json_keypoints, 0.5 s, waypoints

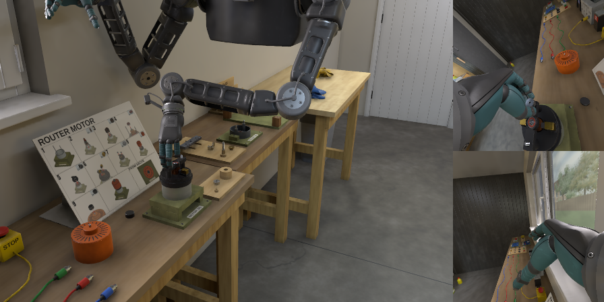R 475 -318 1425, 56 55 -62, 83 -40 39, 96, tips 15 -12 123, 21 106 124, 4 106 125, -13 107 122. L 418 -85 1024, 1 -1 -100, -87 -49 -1, 17, tips 15 -29 125, 24 -61 126, 7 -61 126, -10 -40 66. Base. Camera 1327 596 1548, -81 -43 -40, -47 88 -1
{"right": {"points": [407.8, -384.1, 1499.6, 427.0, -294.8, 1402.5, 523.0, -341.1, 1448.3], "thumb": [15.0, -12.0, 123.1], "index": [21.1, 105.7, 124.2], "middle": [4.0, 106.3, 125.3], "ring": [-12.5, 106.7, 121.6]}, "left": {"points": [417.3, -84.6, 1144.4, 402.2, -94.3, 1024.4, 434.5, -76.3, 1024.5], "thumb": [14.8, -28.9, 124.6], "index": [23.9, -61.0, 125.8], "middle": [6.7, -60.6, 125.9], "ring": [-9.9, -40.2, 66.1]}, "base": [0.0, 0.0, 0.000]}

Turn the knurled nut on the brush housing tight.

{"right": {"thumb": [14.9, -12.0, 123.1]}, "left": {"points": [417.7, -84.9, 1144.2, 407.8, -84.3, 1024.2, 428.1, -87.5, 1024.3], "thumb": [16.9, -51.0, 117.9], "index": [22.8, -54.0, 122.8], "middle": [5.7, -54.2, 121.9], "ring": [-9.9, -40.3, 61.3]}, "base": [0.3, 0.0, 0.000]}
